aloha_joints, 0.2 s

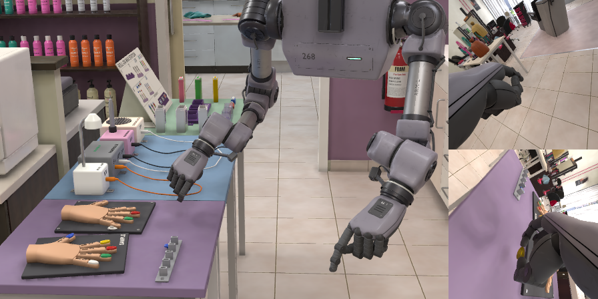R joints -45 13 128 -23 -46 10, 253 -378 47, 7 -44 -90, 100 9 3, 11, tips 15 28 108, 22 62 110, 5 44 67, -12 41 60, -27 39 54. L joints 23 1 94 22 -79 -20, 598 211 125, 4 -12 -99, -91 42 -9, 0, tips 27 -83 88, 26 -110 121, 5 -41 64, -11 -37 59, -27 -37 55. Torso joints 498. Base. Camera 1790 492 739, -86 -41 -30, -42 91 -2
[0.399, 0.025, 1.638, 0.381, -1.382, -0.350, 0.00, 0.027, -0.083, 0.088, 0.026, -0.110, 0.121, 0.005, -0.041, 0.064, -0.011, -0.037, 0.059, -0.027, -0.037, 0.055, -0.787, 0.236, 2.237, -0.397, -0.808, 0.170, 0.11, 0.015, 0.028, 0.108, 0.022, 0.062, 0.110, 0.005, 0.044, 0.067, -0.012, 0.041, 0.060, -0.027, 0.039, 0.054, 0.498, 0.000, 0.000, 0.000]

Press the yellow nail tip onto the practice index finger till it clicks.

[0.398, 0.025, 1.638, 0.381, -1.382, -0.350, 0.00, 0.027, -0.083, 0.088, 0.027, -0.111, 0.121, 0.005, -0.040, 0.064, -0.011, -0.038, 0.059, -0.027, -0.037, 0.055, -0.771, 0.112, 2.167, -0.619, -0.737, 0.167, 0.00, 0.016, 0.031, 0.108, 0.022, 0.059, 0.109, 0.005, 0.044, 0.067, -0.012, 0.041, 0.060, -0.028, 0.039, 0.054, 0.498, 0.000, 0.000, 0.000]
